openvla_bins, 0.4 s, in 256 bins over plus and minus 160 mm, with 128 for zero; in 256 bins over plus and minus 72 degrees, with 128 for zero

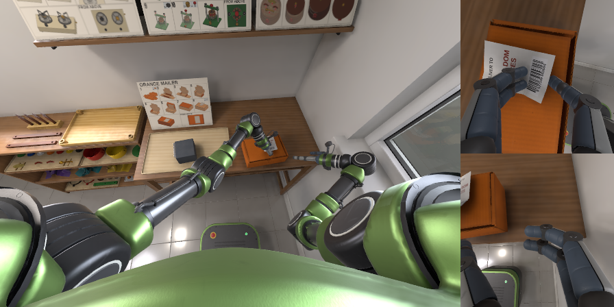R 438 8 819, -6 -18 98, 99 -11 4, 76, tips 0 -104 126, 12 -8 133, -12 -14 134. L 226 -29 885, 50 28 82, 25 86 -45, 31, tips 0 25 145, 12 -23 147, -12 -23 146. Base. Head -2 60. Camera 1665, 0 -50 -87

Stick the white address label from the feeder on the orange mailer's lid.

128 128 128 128 128 128 153 128 128 128 128 128 128 128 128 128 128 129 128 128 128 128 38 128 123 126 128 133 126 128 132 126 128 128 128 128 128
